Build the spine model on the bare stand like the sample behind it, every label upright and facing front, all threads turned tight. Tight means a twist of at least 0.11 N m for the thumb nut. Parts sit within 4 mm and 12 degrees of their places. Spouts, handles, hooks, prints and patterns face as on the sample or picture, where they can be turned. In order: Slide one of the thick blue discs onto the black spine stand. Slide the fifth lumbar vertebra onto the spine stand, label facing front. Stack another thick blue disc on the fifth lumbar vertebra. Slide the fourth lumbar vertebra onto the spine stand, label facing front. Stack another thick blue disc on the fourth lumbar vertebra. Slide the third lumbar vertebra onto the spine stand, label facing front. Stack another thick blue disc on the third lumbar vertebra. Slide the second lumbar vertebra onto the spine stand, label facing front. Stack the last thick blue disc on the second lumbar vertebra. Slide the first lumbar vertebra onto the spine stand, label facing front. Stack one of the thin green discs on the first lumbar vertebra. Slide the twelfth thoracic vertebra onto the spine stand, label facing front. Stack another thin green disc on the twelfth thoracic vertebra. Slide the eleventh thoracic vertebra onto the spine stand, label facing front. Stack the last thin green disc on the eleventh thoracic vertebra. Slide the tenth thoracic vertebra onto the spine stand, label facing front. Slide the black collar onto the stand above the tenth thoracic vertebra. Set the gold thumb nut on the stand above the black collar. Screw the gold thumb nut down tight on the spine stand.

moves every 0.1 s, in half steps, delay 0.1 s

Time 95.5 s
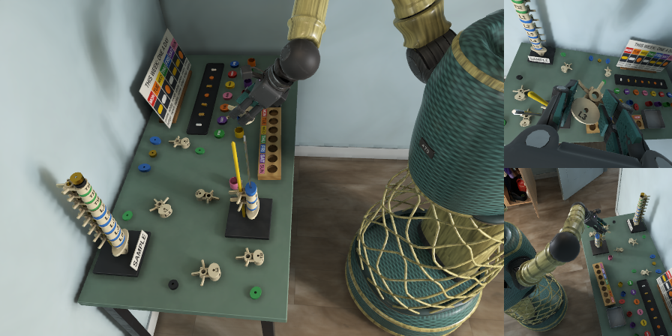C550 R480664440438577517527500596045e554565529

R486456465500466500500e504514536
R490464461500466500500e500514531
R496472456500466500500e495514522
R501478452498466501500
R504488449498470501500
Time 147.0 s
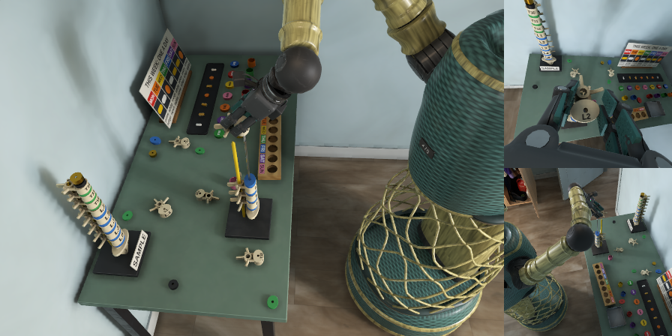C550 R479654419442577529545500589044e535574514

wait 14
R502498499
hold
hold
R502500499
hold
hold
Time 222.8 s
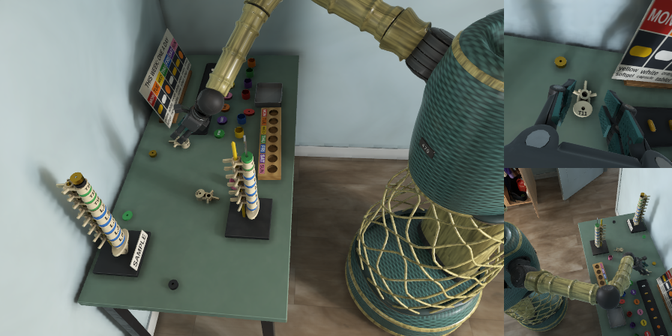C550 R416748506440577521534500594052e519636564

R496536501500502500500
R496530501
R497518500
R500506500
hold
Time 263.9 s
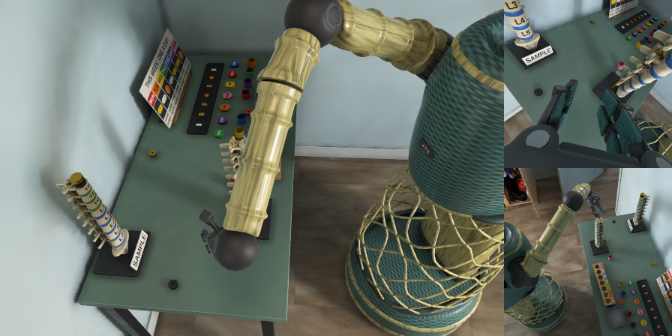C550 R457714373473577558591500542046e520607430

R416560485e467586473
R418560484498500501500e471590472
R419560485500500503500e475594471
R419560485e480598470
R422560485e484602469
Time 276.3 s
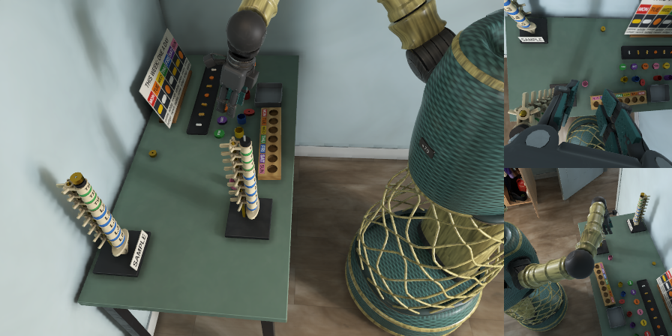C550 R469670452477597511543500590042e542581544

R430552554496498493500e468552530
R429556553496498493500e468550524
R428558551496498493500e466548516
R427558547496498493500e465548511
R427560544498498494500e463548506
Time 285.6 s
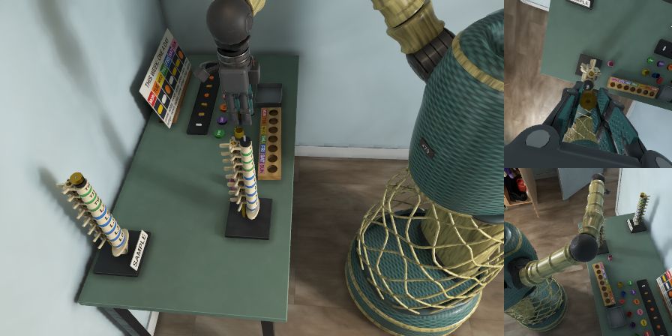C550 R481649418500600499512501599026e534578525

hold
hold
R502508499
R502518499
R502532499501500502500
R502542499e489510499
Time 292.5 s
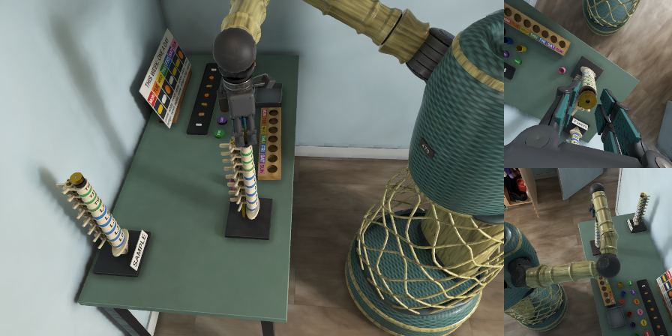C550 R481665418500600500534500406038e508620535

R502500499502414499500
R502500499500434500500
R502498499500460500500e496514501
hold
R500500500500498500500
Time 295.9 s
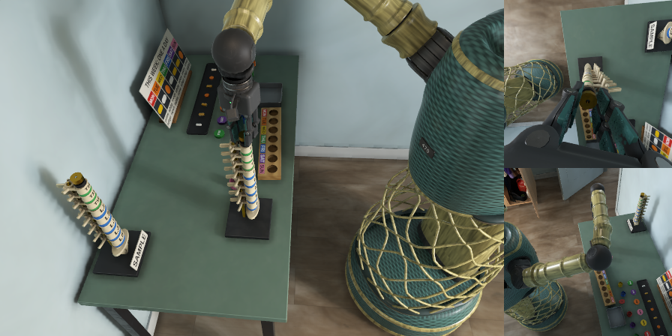C550 R481665418500600500423500564026e522594530

R502504499501602502500
R502504499501602502500e526458481
R502504499501604502500
R502504499501604502500e530454474
R502506499503602500500
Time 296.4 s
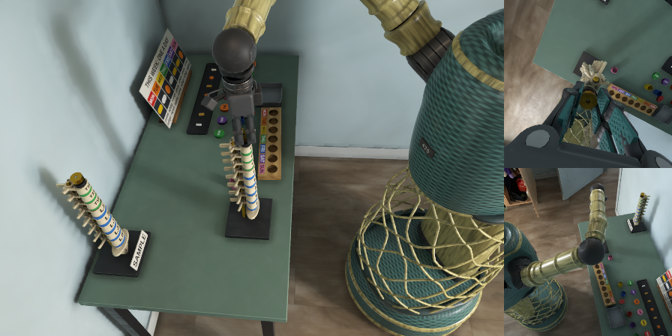C550 R482665418500600499511501599026e530582525

R500506500502602499500e535454467
R500506500502604499500e535454465
R500506500503602500500e539454459
R500506500503602500500
R500506500503602500500e544452450
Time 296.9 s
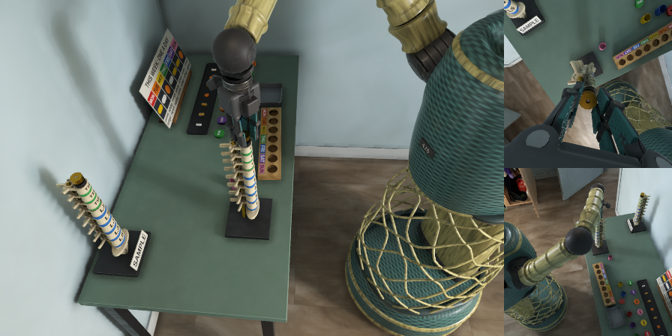C550 R481665418500600499589500546026e541569515

R500506500503602500500
R500506500503586500500e538462449
R501506502503566500500
R501506502502538499500
R501506502502514499500
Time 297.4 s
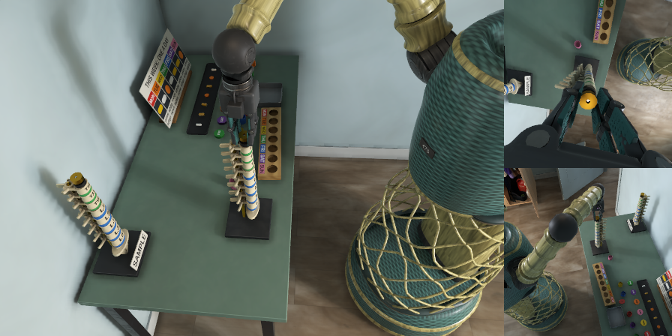C550 R481665418500600499595500469026e550560504

hold
hold
R501506502500500500512
hold
hold
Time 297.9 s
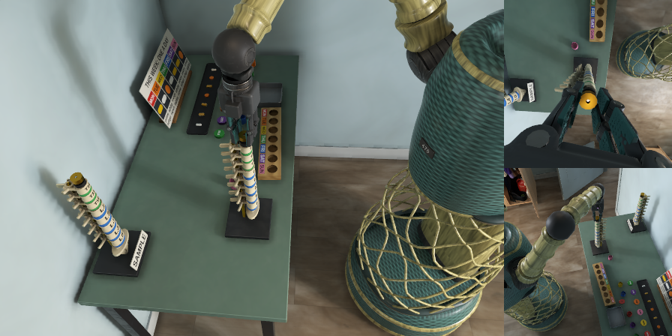C550 R481666418500600499594500466037e551560504

hold
hold
hold
R500500500502492499500
R500500497500474500500e483512517
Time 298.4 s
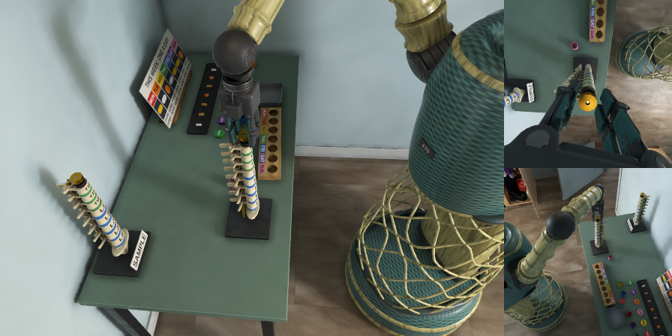C550 R482666418500600500595500468038e550560504

R500500497500450500500
R500500500500422500500e461536544
R500500500500404500500
R500500500499400498500e452550552
R502500499499398498500
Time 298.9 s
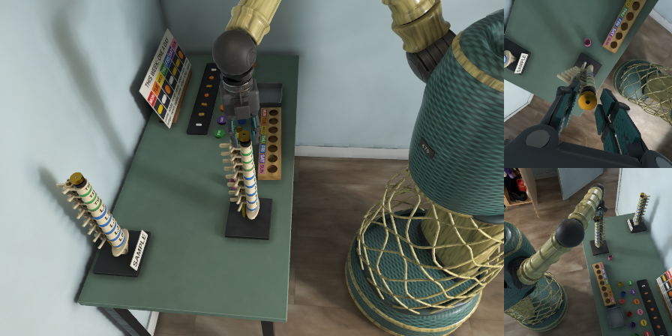C550 R482666418500600500595500532038e540570516

R500500500500398500500e457550542
R502500499500396500500
R500500497499398498500e462550532
R500500497499398498500e462552530
R500500500500398500500e465548527
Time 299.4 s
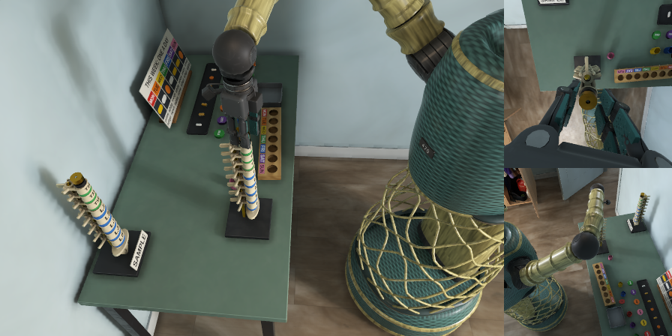C550 R482666418500600500516500599038e529584526

R500500500500398500500
R502500499500398500500e472544519
R502500499500398500500
R500500500502396499500e473544515
R502498499500398500500
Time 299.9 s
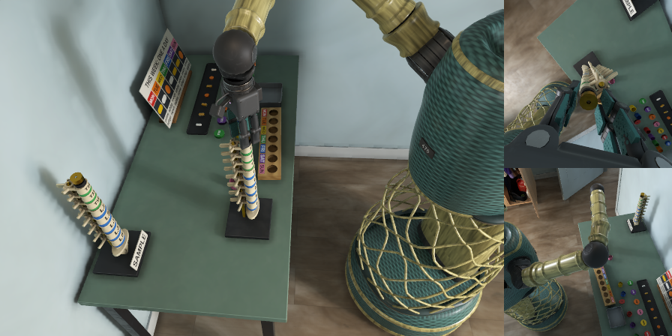C550 R481666418500600500434500575038e521595531

R500500497499398498500e476540512
R500500500500396500500e475540511
R500500500500398500500
R502500499502398499500e481536506
R502500499500398500500
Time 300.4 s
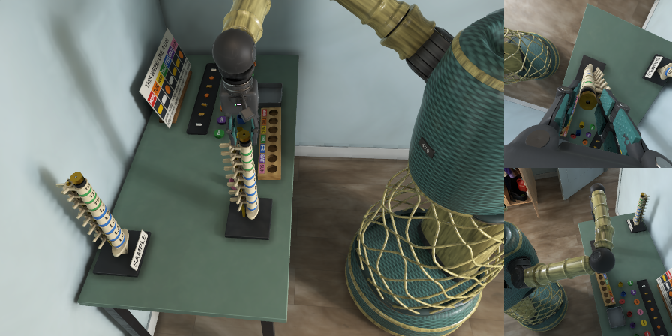C550 R481666418500600500401500486038e515606533

R499500498500398500500e481536506
R500498500500398500500
R502500499500398500500e484534503
R502500499502398499500
R500500500502398499500e484532500
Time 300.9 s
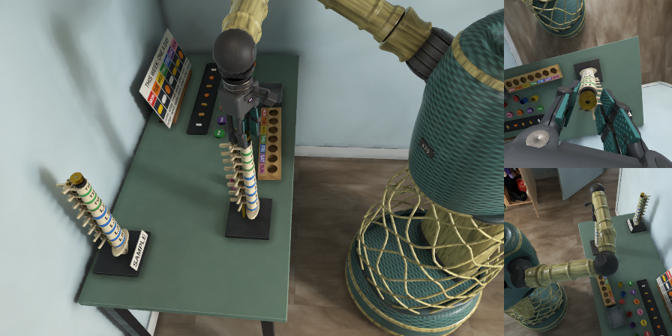C550 R482666418500600500457500410038e511615534

R502500499499398498500
R502500499499396498500e486530502
R500498500500396500500
R499500498500404500500e487528498
R502500499500424500500
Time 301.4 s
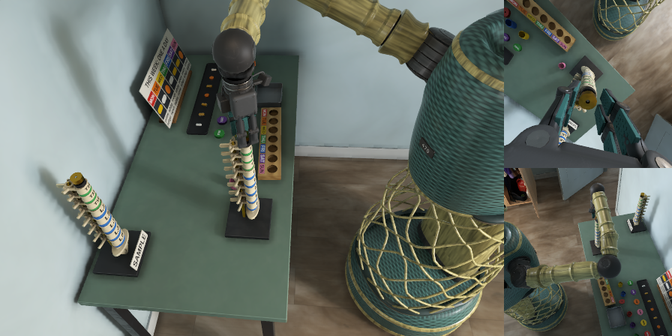C550 R481666418500600500551500414038e507623535

R502500499500448500500
R502498499500474500500
hold
hold
hold
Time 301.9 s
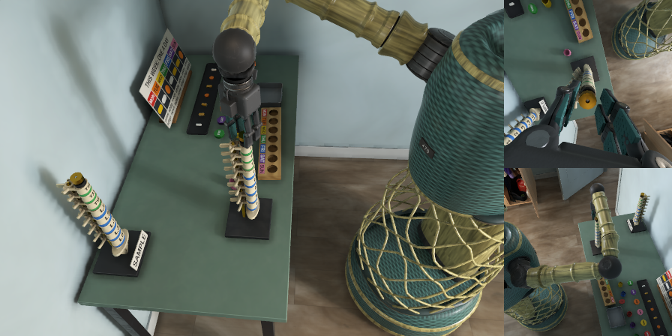C550 R482666418500600500576500435038e507624534

R500500500500500500479
hold
hold
hold
hold
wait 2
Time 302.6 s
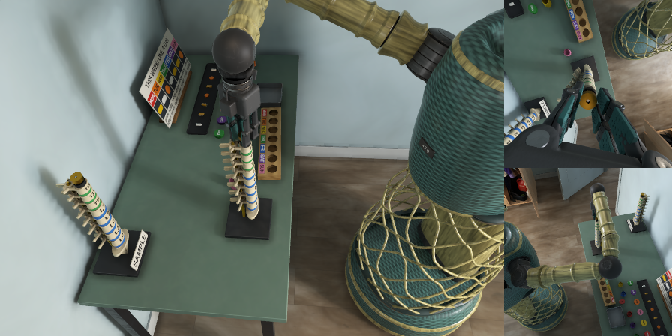C550 R481666418500600500576500435025e507624534

hold
R502500499500506500500
R502500499500526500500e500498500
R502500499500552500500
R502500499500578500500e507482499
R502500499500594500500
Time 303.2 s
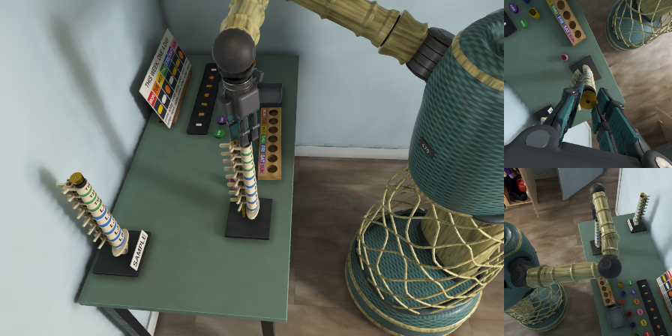C550 R481666418500600500546500411025e508622535

R502502499500600500500e512474498
R502502499501602502500
R502502499500602500500e513472497
R502502499500604500500
R502502499501602502500e513472497
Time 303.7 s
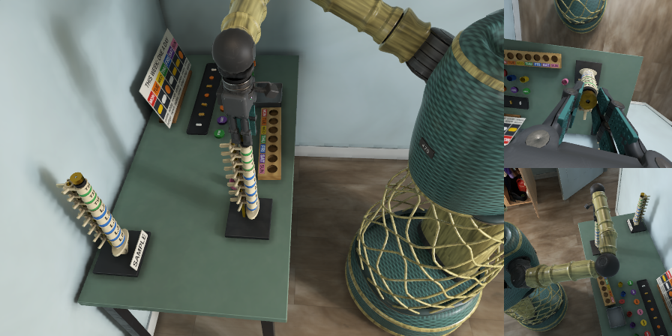C550 R481666418500600500453500412025e512613534

R502502499501604502500
R502502499500604500500e515470495
R502502499500604500500
R502502499500602500500e516466491
R502504499500602500500
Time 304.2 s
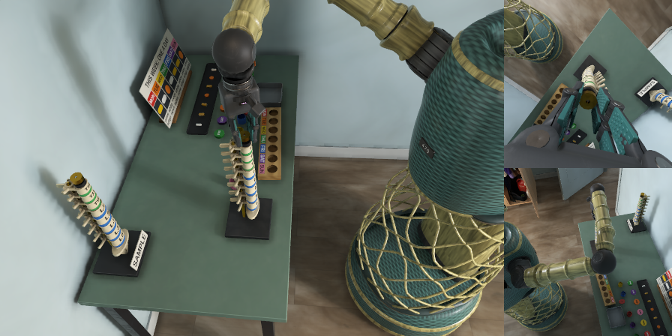C550 R481666418500600500400500492025e516604533

R500504497500602500500e518466490
R502504499500602500500e518468490
R502504499500602500500e521466487
R502504499501602502500
R502504499501604502500e523460483
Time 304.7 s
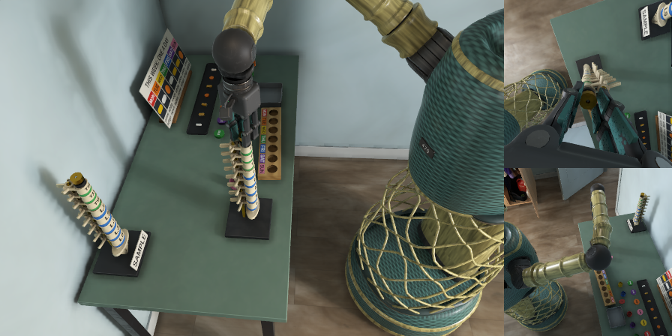C550 R482666418500600499446500584025e522594530

R502504499502604499500
R502504499502602499500e526458478
R502506499503602500500
R502506499501602502500e530456474
R502506499503604500500
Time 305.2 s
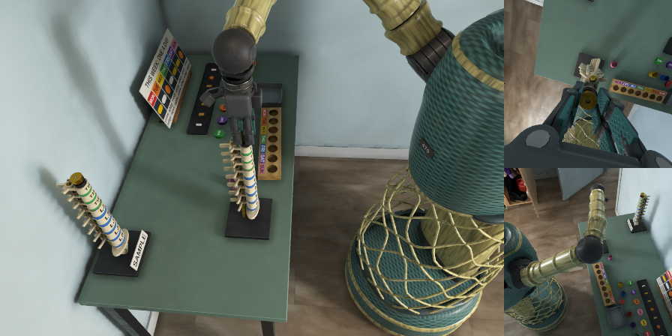C550 R481666418500600499531501595025e530582525

R502506499502602499500e534454466
R502506499503602500500e535456465
R500506500503602500500
R500506500502604499500e542450454
R502506499503604500500e542454451
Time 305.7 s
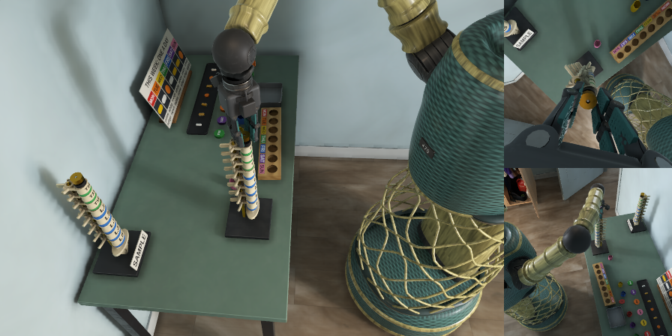C550 R481666418500600499599500516025e541569515

R500506500503596500500
R500506500502576499500e535466455
R500506500503554500500
R500506500503526500500
hold
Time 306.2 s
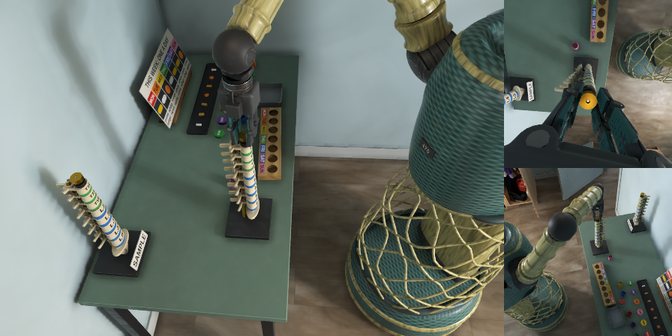C550 R481666418500600500594500465025e550560505

hold
R500506500500498500512
hold
hold
R502500499
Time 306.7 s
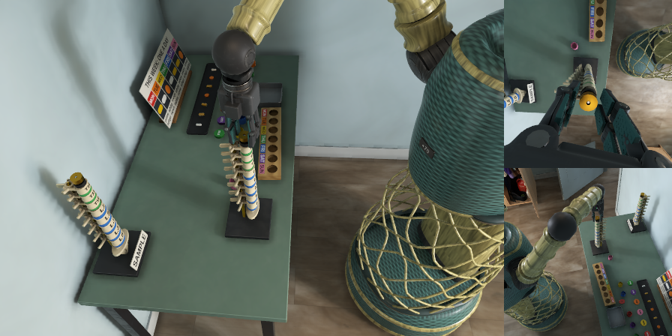C550 R481666418500600499594500465038e549561505

hold
hold
R500500500500494500500
R502500499500474500500e484514519
R502500499500450500500
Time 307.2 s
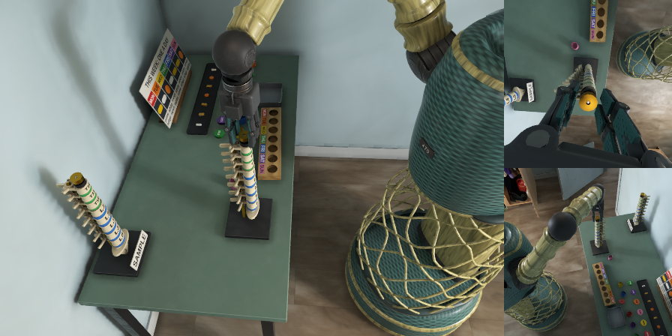C550 R482666418500600500597500474038e548562506

R500500500500422500500e461536544
R500500500500404500500e452548552
R500500500499400498500
R500500500500398497500e455550543
R502498499500398500500e456552540
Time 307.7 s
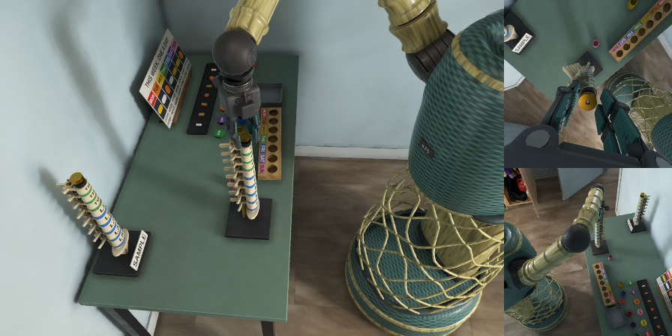C550 R482666418500600500582500557038e537574519

R500500497500396500500
R500500500500396500500e462548530
R502500499499398498500
R500500500499398498500e465548524
R500500500500398500500e467548520
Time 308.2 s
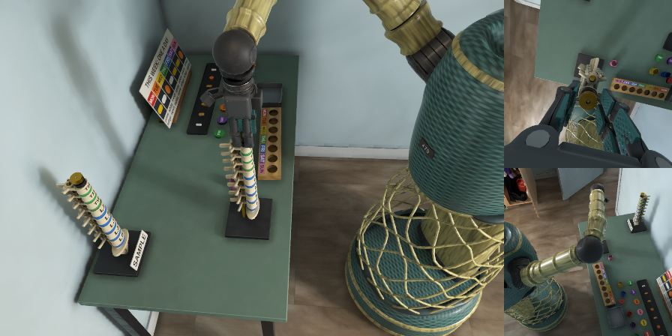C550 R482666418500600500497500600038e527587527

R502500499500398500500
R502500499500398500500e473542515
R502500499502396499500
R499500498502396499500e475542511
R499500498500398500500
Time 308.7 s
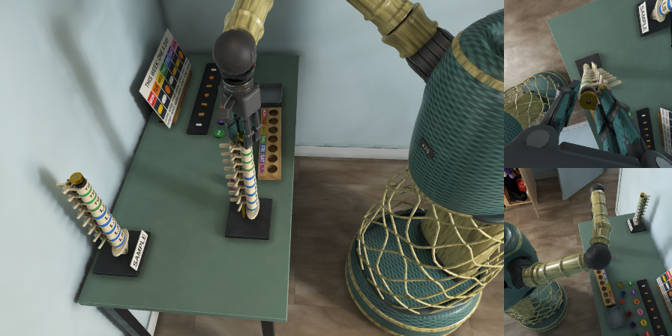C550 R481666418500600500415500552038e519598531

R502500499499398498500e478540511
R502500499500396500500
R500500500500396500500e480538507
R500500500500398500500
R502500499499396498500e481536506
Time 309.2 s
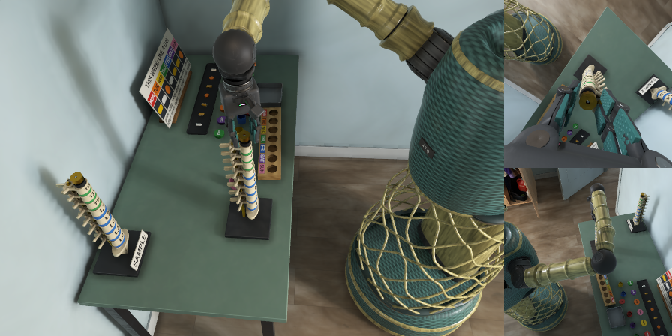C550 R481666418500600500414500449038e514608534

R502500499502396499500
R500500497500396500500e483534501
R502498499500396500500
R500500500500398500500e486532502
R500500500500398500500
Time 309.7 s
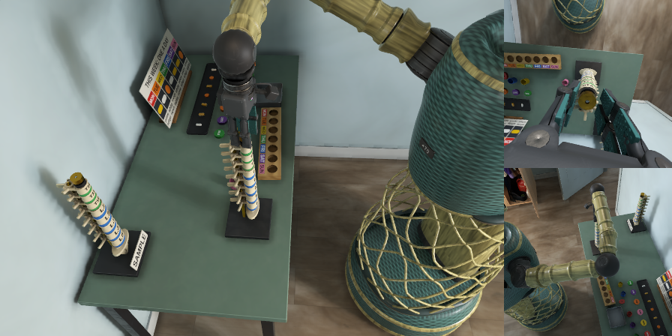C550 R482666418500600500487500401038e510617534

R500500500500398500500e486530499
R502498499500398500500
R502500499500404500500e487528498
R502500499502422499500
R500500500502446499500
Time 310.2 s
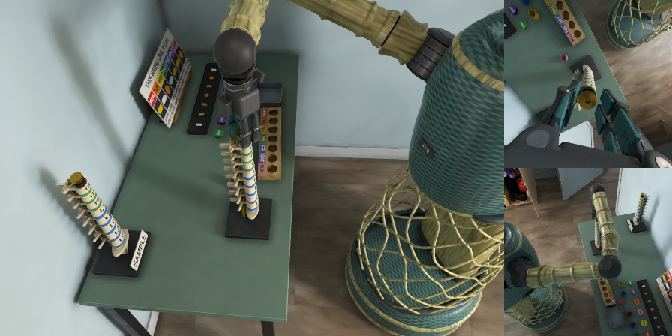C550 R482666418500600500569500428038e506624534

R502500499500474500500
R502500499
hold
hold
R500500500500500500479
hold
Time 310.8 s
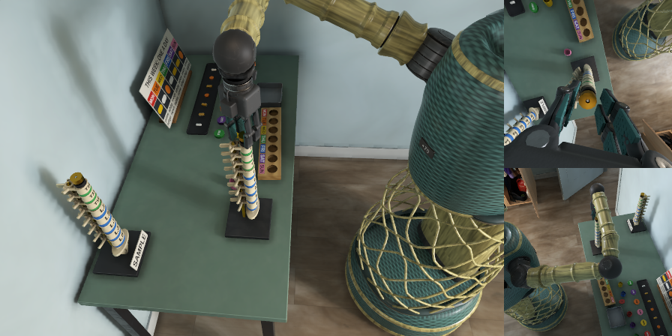C550 R481666418500600500577500436038e506625534

hold
hold
hold
hold
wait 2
R502500499500506500500
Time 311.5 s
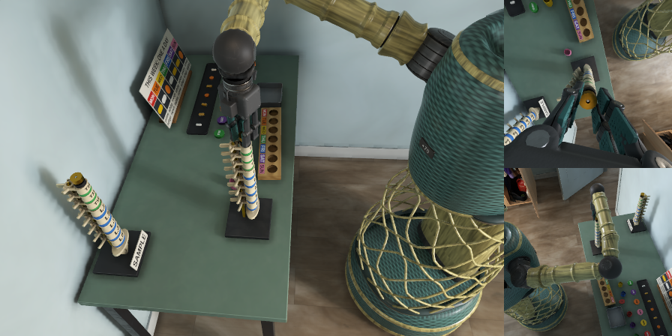C550 R481666418500600500577500436025e506625534

R502500499500526500500e500498500
R502500499500552500500
R502500499500576500500e507482499
R502500499500594500500
R502500499500602500500e513472500
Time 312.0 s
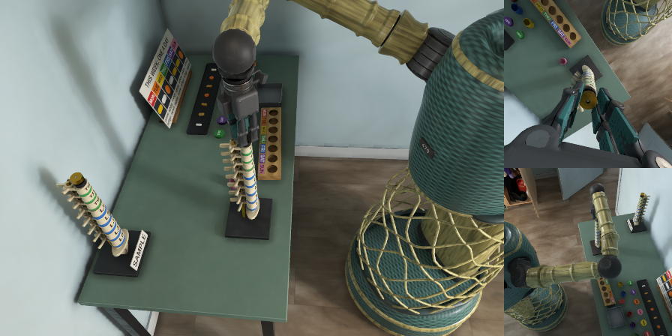C550 R481666418500600500521500402025e508621535

R502500499500604500500e512476498
R502500499500602500500
R502502499500602500500e513470497
R502502499500604500500e512472498
R502502499500602500500
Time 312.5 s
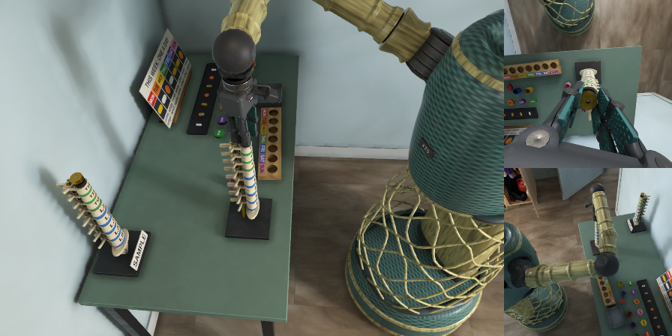C550 R481666418500600500437500422025e512613534

R502502499501602502500e515470495
R502502499501604502500
R500502497500604500500e518468493
R500502497500602500500
R500502497501602502500e519464492
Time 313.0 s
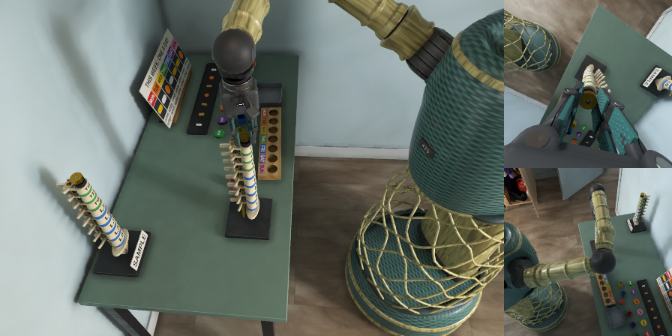C550 R481666418500600500400500510025e517603533

R502502499501602502500
R502504499500602500500e521464490
R502504499501602502500e519466489
R502504499501602502500
R502504499500602500500e525458484
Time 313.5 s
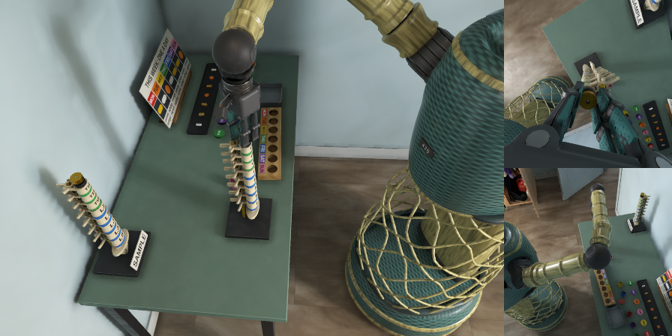C550 R481666418500600500453500588025e523593530

R502504499501604502500e526460481
R502504499501604502500
R502504499500604500500e530454474
R502504499502604499500e531456471
R500506500502602499500e534454469
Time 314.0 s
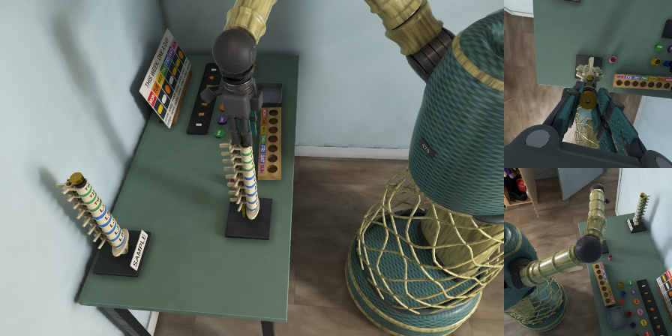C550 R481666418500600499548501588025e531581524

R502506499503602500500e535452465
R502506499503604500500
R500506500502604499500e542452457
R500506500503604500500e542456454
R500506500503596500500
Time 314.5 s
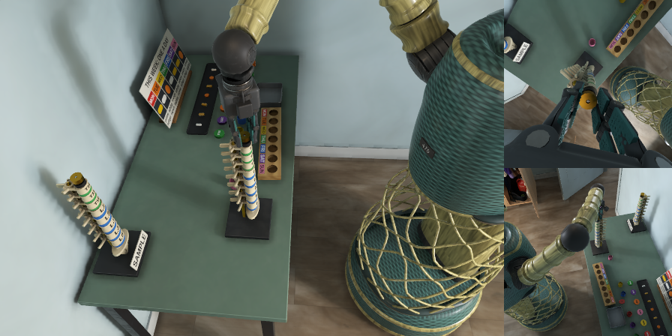C550 R481666418500600500600500508025e542568513

R500506500502576499500e535466457
R500506500503552500500
R501506502503526500500
hold
hold
